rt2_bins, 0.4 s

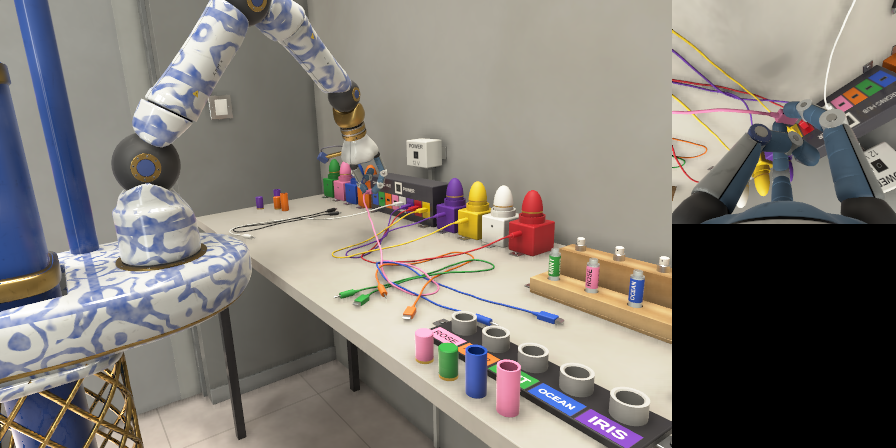R 595 111 121, 31 14 -94, 84 42 34, 20, tips 0 28 103, 13 1 145, -13 1 145. Base. Camera -71 -895 360, 47 84 -26, 86 -50 -7

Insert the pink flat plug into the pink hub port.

0 163 181 105 128 124 73 245 128 128 128 128 128 128 128 128 128 128 128 128
